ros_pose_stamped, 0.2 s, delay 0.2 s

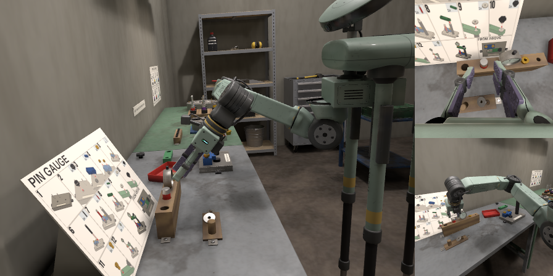R 664 319 154, 64 3 -77, 6 -100 1, 40. Base. Camera 448 1100 446, 17 -95 -25, -99 -16 -7
pose: {position: {x: 0.6637, y: 0.3190, z: 0.1536}, orientation: {x: -0.940, y: -0.029, z: -0.341, w: 0.008}}
gripper: {position: 0.0396}
base: {forward: 0.0000, left: 0.0000, turn_left: 0.000}

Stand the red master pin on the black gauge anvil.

pose: {position: {x: 0.6698, y: 0.3200, z: 0.1469}, orientation: {x: -0.939, y: -0.030, z: -0.342, w: 0.011}}
base: {forward: 0.0000, left: -0.0001, turn_left: 0.000}
